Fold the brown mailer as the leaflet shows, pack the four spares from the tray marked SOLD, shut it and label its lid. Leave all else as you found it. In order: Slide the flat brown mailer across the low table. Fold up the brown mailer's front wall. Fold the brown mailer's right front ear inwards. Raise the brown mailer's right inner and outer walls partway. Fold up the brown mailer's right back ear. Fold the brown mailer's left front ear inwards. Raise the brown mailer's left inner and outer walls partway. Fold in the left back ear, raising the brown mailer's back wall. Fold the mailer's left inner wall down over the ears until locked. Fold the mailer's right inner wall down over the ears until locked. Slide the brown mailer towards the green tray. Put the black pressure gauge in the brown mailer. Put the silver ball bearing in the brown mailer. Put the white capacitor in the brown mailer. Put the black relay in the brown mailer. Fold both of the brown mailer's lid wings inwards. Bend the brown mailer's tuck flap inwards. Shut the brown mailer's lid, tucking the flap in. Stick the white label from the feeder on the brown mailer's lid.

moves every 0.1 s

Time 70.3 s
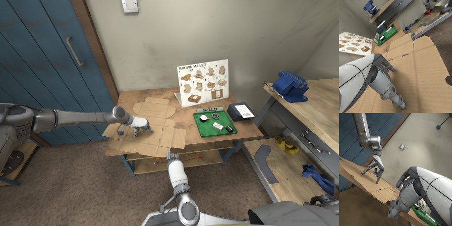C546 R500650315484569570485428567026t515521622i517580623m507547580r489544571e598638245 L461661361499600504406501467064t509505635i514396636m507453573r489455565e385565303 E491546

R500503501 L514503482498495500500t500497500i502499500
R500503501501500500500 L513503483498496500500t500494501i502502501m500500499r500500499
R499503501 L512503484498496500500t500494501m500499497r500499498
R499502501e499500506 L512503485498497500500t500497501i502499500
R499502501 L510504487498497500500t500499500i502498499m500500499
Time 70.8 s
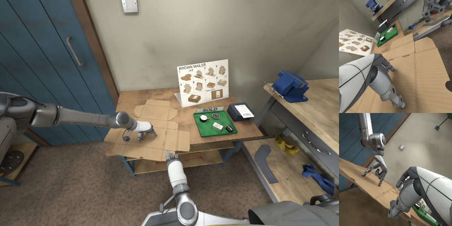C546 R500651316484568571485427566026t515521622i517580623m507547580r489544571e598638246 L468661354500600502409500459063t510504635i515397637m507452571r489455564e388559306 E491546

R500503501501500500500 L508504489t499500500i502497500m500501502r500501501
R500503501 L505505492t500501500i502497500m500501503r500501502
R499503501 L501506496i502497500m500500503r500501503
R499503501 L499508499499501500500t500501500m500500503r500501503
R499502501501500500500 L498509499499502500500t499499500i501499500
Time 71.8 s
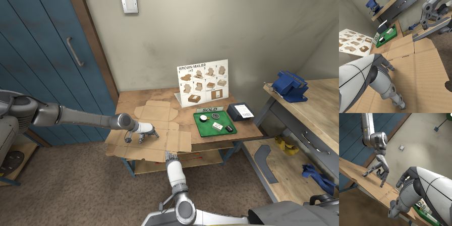C545 R499654318484567573485426565026t515521622i517580623m507547580r489544571e597638248 L470661352500600501409500458065t509505635i515394636m507453573r489455565e389559308 E491546

Li501500500
R499500500 Lt500499500i501499500m500500501r500500501
R499500501 Lm500500502r500500502
Lt499500500i501498500m500500503r500501502
Lr500501502
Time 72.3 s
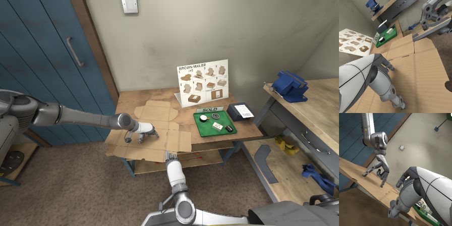C545 R499654318484567573485426565026t515521622i517580623m507547580r489544571e597639248 L470661353500600501409500458066t509505634i515394636m507453575r489455566e389559308 E491546

R500500500 Lt500501500m500500502r500501502
Lm500500502r500500502
L497501500499502500500i501497499
L495488503499504500500r500500501
L490481509500508500500m500500501r500500501
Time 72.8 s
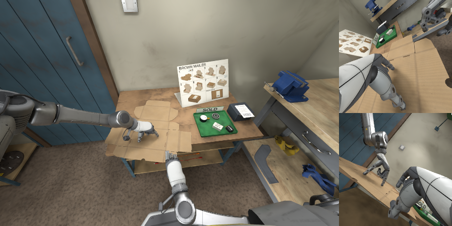C546 R499654317484567572485426565026t515521622i517580623m507547580r489544571e597638247 L468658353500600500407500462067t509506634i516392635m507453577r489456569e388558306 E491546

L483486515501512500500t500502500i500498500m500500503r500500503
L480497519500515500500
L484503516500512500500
L493502508
hold
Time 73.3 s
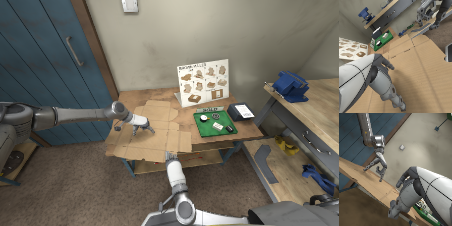C546 R499654317484567572485426565026t515521622i517580623m507547580r489544571e597638247 L461657360500600500402500480070t509507634i516390635m507453580r489456572e386565303 E491546

hold
L496506503500503500500
L493513506500505500500
L495514504500504500500
L498511501
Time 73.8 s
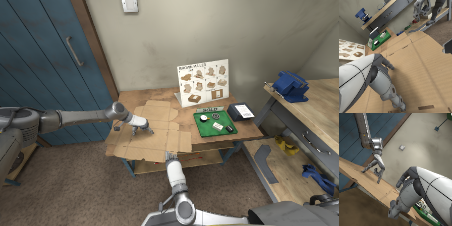C546 R499654317484567572485426565026t515521622i517580623m507547580r489544571e597638247 L459662362500600500401500485070t509508634i516390635m507453580r489456572e387570303 E491546

L500507499
hold
L502506497499498500500
L505506494499496500500
L508506490500494501500
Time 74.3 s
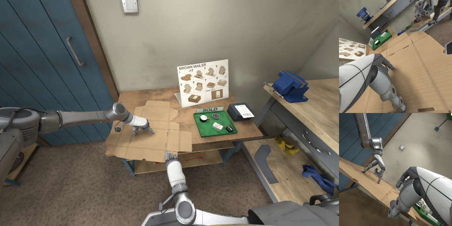C546 R499654318484567572485426565026t515521622i517580623m507547580r489544571e597638248 L460662362501600500402501481071t509509633i516391635m507453580r489456572e387570303 E491546

L510506488500493501500
L511506487499493501500t500497501i501499500
L511506486499492501500
L512506485499492500500i502499500
L512506485499492500500t500496501
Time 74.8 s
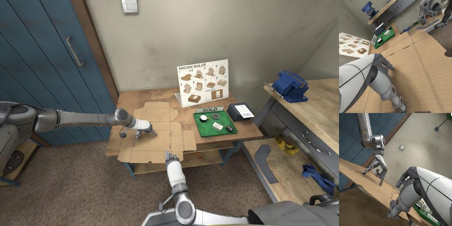C546 R499654317484567573485426565026t515521622i517580623m507547580r489544571e597638248 L466662356501600501405501468072t509510633i515391635m507453580r489456572e386566304 E491546

L511506486499493501500t501495501i503499500
L511506487499493501500
L510506488499494500500t501495501
L508506490499495500500t501494501
L504507493t501494502
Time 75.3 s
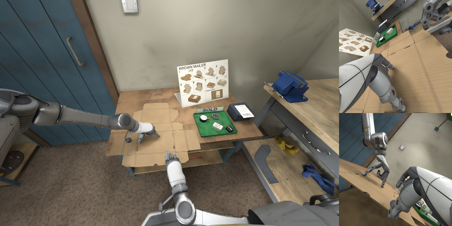C546 R499654318484567573485426565026t515521622i517580623m507547580r489544571e597639248 L470662352500600501409500458072t509510633i516390635m507453580r489456572e390558308 E491546

L500507496499500500500t501493502
L499508497499502500500
L498509498t501493502
hold
Lt501493502
hold
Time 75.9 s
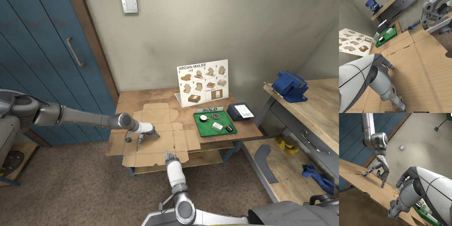C545 R499654318484567573485426565026t515521622i517580623m507547580r489544571e597639248 L470662353500600500409500459071t509508634i516389635m507453580r489456572e390559308 E491546

Lt501493502
Li502501501
L499508498500500500500
L499508497499499500500
L499508497499497500500i501503501
L499508496500495500500t501494501i500503501
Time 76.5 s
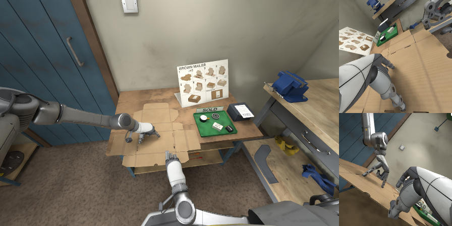C545 R499654318484567573485426565026t515521622i517580623m507547580r489544571e597639248 L470662353500600501410500456071t509507634i519388635m507453580r489456572e390558308 E491546

L500508495500495500500i499504501
L500508494499495500500i498504501
L499510495499497499500i497504501
L499511497499500499500i497505501
Li497505501
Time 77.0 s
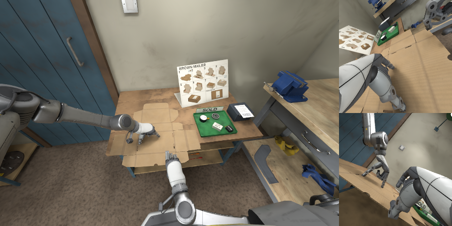C545 R499654318484567573485426565026t515521622i517580623m507547580r489544571e597639248 L470662352500600500411500454072t509509633i517389635m507453580r489456572e391556309 E491546

hold
Lt501492502
Li498506502
hold
L495509497500497500500
L493508496500496500500i498506501
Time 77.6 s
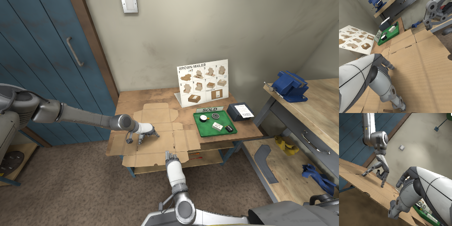C545 R499654318484567573485426565026t515521622i517580623m507547580r489544571e596639248 L469662352499600501412500452069t509507634i517390635m507453580r489456572e391555309 E491546

L490508495500495500500
L488508494500495499500
L487509493499495499500
L488510493499496499500t500501500
L490511493500497498500t499507499i500499500
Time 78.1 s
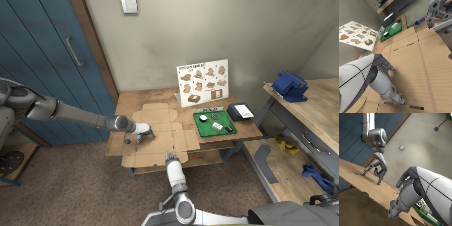C545 R498654318483567573485426565026t515521622i517580623m507547580r489544571e596639248 L465661351498600500416498447057t511497636i515396636m507453580r489456572e390551309 E491546

L491511494t499509498i500497499
L495511495500500498500t499511498i500496499
L498512496500502498500t498513497i500496499
L499513497501504498500t498514497i500495499
L501512499500504499500t499508498i501496499
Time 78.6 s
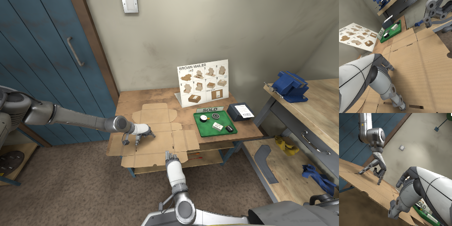C545 R499654318484567573485426565026t515521622i517580623m507547580r489544571e597639248 L465662351500600501414501449068t509507634i514394636m507453580r489456572e388554307 E491546

Lt499507498i502496499
Lt499506498i503494499
Li504493498
L499511498499501501500i504492498
R499503500 Lt500503499i505492498
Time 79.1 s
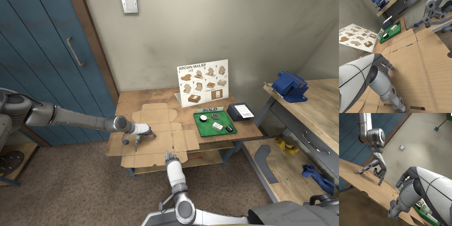C545 R499654318484567573485426565026t515521622i517580623m507547580r489544571e596639248 L465662352501600501413501450073t509511633i515390635m507453580r489456572e387556307 E491546

R495518500500503500500 Li504495499
R490532502500505500500 Lt500501500
R492524511 Lt500500499
R496507519 L499510497t500499500
R499490515 Li502499500
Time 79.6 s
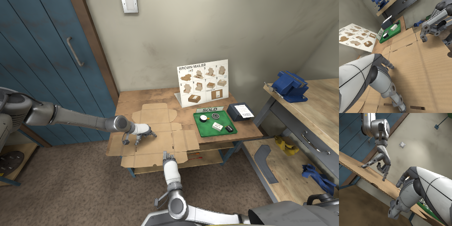C545 R496663323487567573488425566026t515521622i517580623m507547580r489544571e590641250 L465662352500600501414501450074t509510633i517388634m507453580r489456572e387556307 E491546

R500479508498500500500e500500506 Lt500499500i502500500
R499474510493501499500e496501505
R498474517488501498500 Lt500498500i502501500
R498478521486500498500t501506499
R498483523485500497500t502508499 Lt500498500i502502502
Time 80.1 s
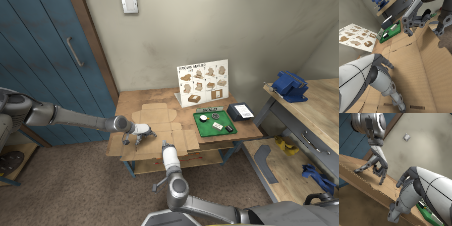C545 R495651331489579560486439578032t514516622i517580623m507547580r489544571e587642253 L465662352500600501414501450073t509509632i516387633m507453580r489456572e387556307 E491546

R498489525485500497500t502510499 Lt500501499i503503502
R497494526485500497500t502509499e482501527 Lt500503499i503504502
R497499526485500497500t502509499e483499529 Li503504502
R498504526485500497500t502509500e483498528 Lt500502499i503504501
R498508526486500498500e484497527 Li503505501
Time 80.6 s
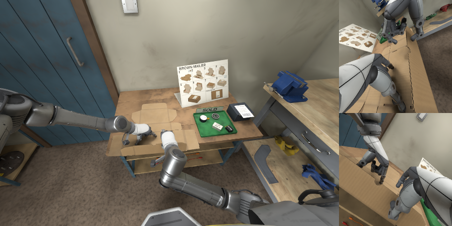C545 R494651343494594535483465592027t515520622i517580623m507547580r489544571e577642266 L465662352501600501414501450073t509510631i516388634m507453580r489456572e387556307 E491546

R498511524487501498500t501508500e486497525 Li503505502
R499507515492501498500 Li503506502
R500501503498500499500 Li503507502
R503489484502496500500 Li503508502
R507479469503492501500 Li503509503
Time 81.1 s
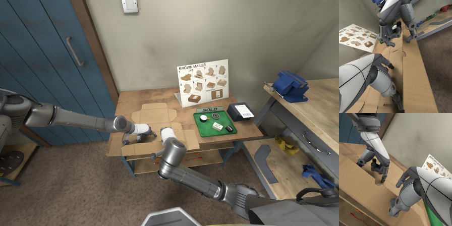C546 R494650342494596527479472594021t516526622i517580623m507547580r489544571e575641270 L465662351501600501414502450073t509510631i516388634m507453580r489456572e387556306 E491546

R512478467501488500500t500501499e528496492 Li503511503
R517482473497485499500t500499500e535491502 Li503513504
R525491477495483498500t500498500 Li503514504
R531499478494483497500t499496500 Li503515504
R536504477494483496500t499496500
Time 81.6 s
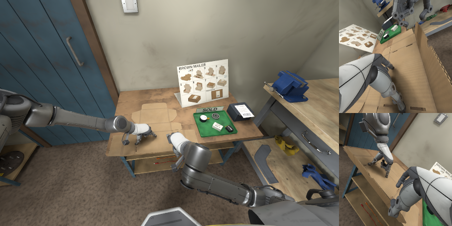C546 R506644328490598519452479585023t515524622i517580623m507547580r489544571e595636268 L465662351502600501414502450073t509510631i516390635m507453580r489456572e386556306 E491546

R539508478495483496500 Li503515503
R540510478495483497500
R538510479495484497500e565450497
R532508482496486497500e565428525
R527507486496488497500e555419539
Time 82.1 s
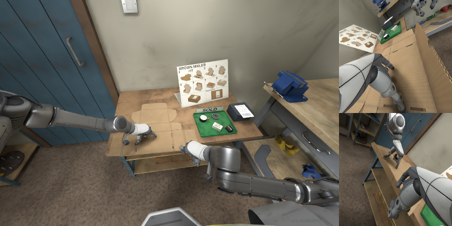C546 R525649317492599510428488568025t515522622i517580623m507547580r489544571e629611269 L465662352502600502414502450073t509511631i516390635m507453580r489456572e386557306 E491546

R526507488496490498500e539431527
R518505491497494499500e522458511
R508502495e508483504
Re502495502
hold
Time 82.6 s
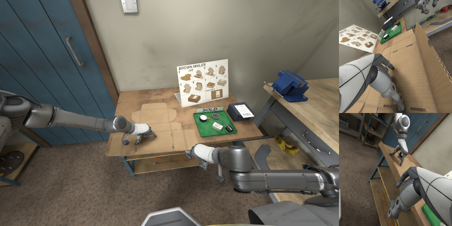C546 R532650314493600506423491563025t515522622i517580623m507547580r489544571e640592275 L465662352502600502414503450073t509511631i516390635m507453580r489456572e386557305 E491546

hold
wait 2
R498500500
hold
R499500500500499500500
hold
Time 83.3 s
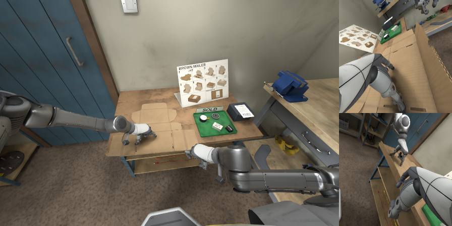C546 R531650314493600506422491562025t515522622i517580623m507547580r489544571e640592275 L465662352502600502414503450073t509511631i516390635m507453580r489456572e386557305 E491546

R499499499
R498504501500501500500 L497510496
R497520509500504500500 L497511496
R496530517500504499500 L497513496
R495522523
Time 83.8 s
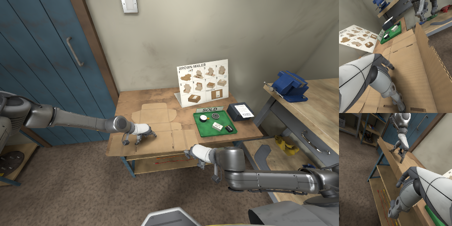C545 R531656317493600505425491565025t515522622i517580623m507547580r489544571e637597276 L465662352502600502414503450074t509511631i516390635m507453580r489456572e386558306 E491546

R494509528500498500500
R493498530500493500500
R490491529500489500500
R485488527500486500500
R480489524500484500500i499501500
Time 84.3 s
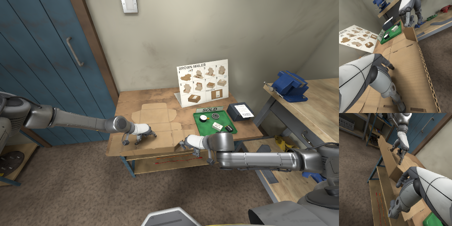C545 R526658333493600505416491553025t515522622i517579623m507547580r489544571e632591292 L465662352502600502414503450074t509512630i516391635m507453580r489456572e385558305 E491546

R475492518500483500500i499502500
R471495512500484500500i499502501
R469498504500487500500
R474500498t500499500
R493498498500504500500 Li502514503
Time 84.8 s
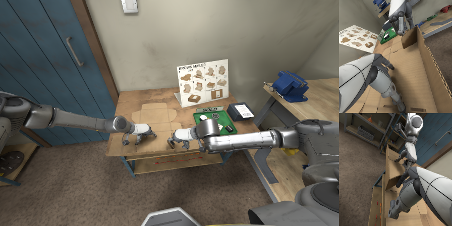C546 R511656338492600503405491531026t515522622i516581624m507547580r489544571e622586308 L466662352503600502414503450074t509512630i516391635m507453580r489456572e386558305 E491546

R510495499500513500500
R517495499500517500500i500500499
R519496497500517500500
R519499495500517500500e512511475
R520500493501517500500 Li503514503
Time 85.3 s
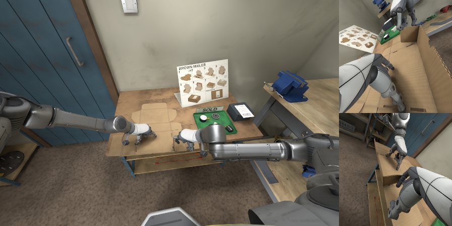C546 R520654337492600505418491556027t515521622i517581623m507547580r489544571e628592296 L465662352502600502414503450074t509512630i516391635m507453580r489456572e385558305 E491546

R521502493501516500500i500499500
R520503495503514502500
R519504499507512505500
R519504502510509508500
R519505504511508509500
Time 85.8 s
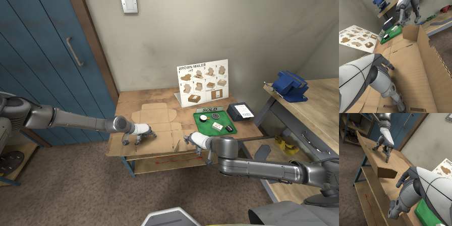C545 R531655336487598516435479574026t515521622i517580623m507547580r489544571e635600277 L465662352502600502414503450074t509512630i516391635m507453580r489456572e385558305 E491546

R518506505512508509500
R518506505512509509500
R516506504510508507500
R509504502506504504500e493514472
R502502501503501501500e497505492
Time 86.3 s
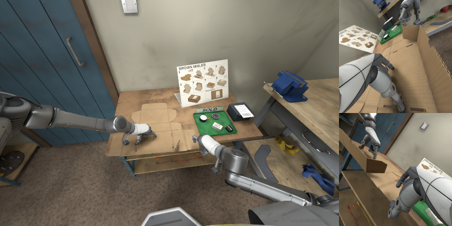C545 R539657339476591534450458576026t515521622i517580623m507547580r489544571e633610253 L465662352502600502414503450074t509512630i516391635m507453580r489456572e385558306 E491546

hold
hold
R498517504
R497531509
R494523516
